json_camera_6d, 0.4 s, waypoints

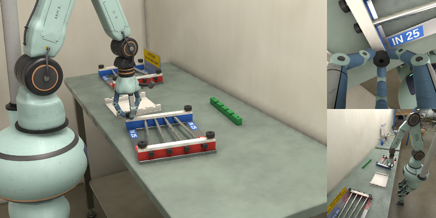R -125 18 1483, 4 93 37, -63 31 -71, 24, tips 0 -21 146, 17 10 146, -17 10 145. Base. Camera 623, -4 -93 -37
{"arm": {"position": [-0.125, 0.018, 1.483], "rotation": [0.773, 0.204, -0.600, -0.633, 0.310, -0.710], "gripper": 0.024, "thumb": [0.000, -0.021, 0.146], "index": [0.017, 0.010, 0.146], "middle": [-0.017, 0.010, 0.145]}, "base": [0.000, 0.000, 0.000]}

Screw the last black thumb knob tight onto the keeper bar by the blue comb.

{"arm": {"position": [-0.126, 0.018, 1.483], "rotation": [0.965, 0.060, -0.255, -0.259, 0.367, -0.893], "gripper": 0.032, "thumb": [0.000, -0.024, 0.146], "index": [0.021, 0.012, 0.146], "middle": [-0.021, 0.012, 0.146]}, "base": [0.000, 0.000, 0.000]}
